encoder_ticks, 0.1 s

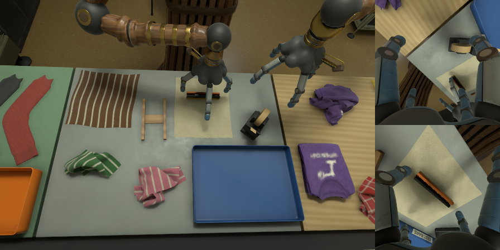R joints 43 40 -110 118 36 -99 -11, 419 5 56, 3 0 -100, -1 100 0, 170, tips 0 -95 179, 146 0 157, 0 95 179, -146 0 157. L joints 76 62 -105 135 59 -101 -112, 451 272 202, 0 1 -100, 99 13 0, 195, tips 0 110 179, 110 0 179, 0 -110 179, -110 0 179. Torso joints 479. Base. Camera 890 -125 800, -37 7 -93, 1 100 7
2533,2501,798,3387,2453,922,1923,170,0,-95,179,146,0,157,0,95,179,-146,0,157,2911,2748,852,3586,2722,904,774,195,0,110,179,110,0,179,0,-110,179,-110,0,179,479,0,0,2048

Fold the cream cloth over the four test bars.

2533,2508,795,3394,2459,922,1910,170,0,-95,179,146,0,157,0,95,179,-146,0,157,2899,2775,833,3589,2730,936,902,195,0,110,179,110,0,179,0,-110,179,-110,0,179,478,0,0,2048
